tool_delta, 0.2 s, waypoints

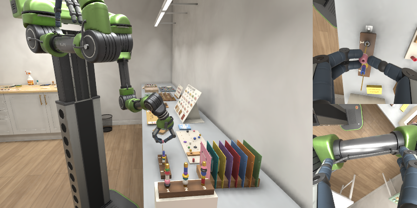R -338 -123 736, 0 100 0, 79 0 -61, 126, tips 0 -75 146, 12 74 147, -12 74 147. L 28 463 868, -11 99 2, 99 11 8, 8, tips 0 13 130, 12 -12 131, -12 -13 131. Base. Camera 1437, 0 27 96, 100 1 0

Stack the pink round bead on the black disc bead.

R500500500 L500503534499500500497t500498500i500501500m500501499 B500501500
